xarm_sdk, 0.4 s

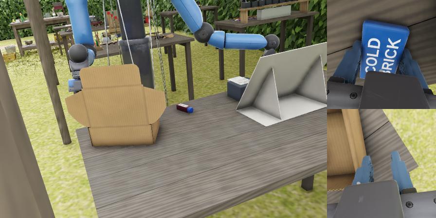R 491 -123 116, 31 1 -95, 2 -100 0, 31. L 121 697 16, 0 0 -100, -9 -100 0, 60. Base. Camera 1539 328 536, -91 -11 -39, -8 99 -11
right.set_servo_cartesian([491.2, -123.2, 115.9, -179.9, -17.9, 0.9])
right.set_gripper_position(282)
left.set_servo_cartesian([121.5, 696.8, 16.1, 180.0, 0.3, -5.3])
left.set_gripper_position(542)
base.move(0.0, 0.0, 0.0)

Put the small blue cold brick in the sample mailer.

right.set_servo_cartesian([491.5, -188.8, 115.8, -179.9, -17.9, 0.9])
left.set_servo_cartesian([133.3, 676.7, 111.8, 180.0, 0.3, -5.3])
left.set_gripper_position(506)
base.move(0.1, 0.1, 0.0)
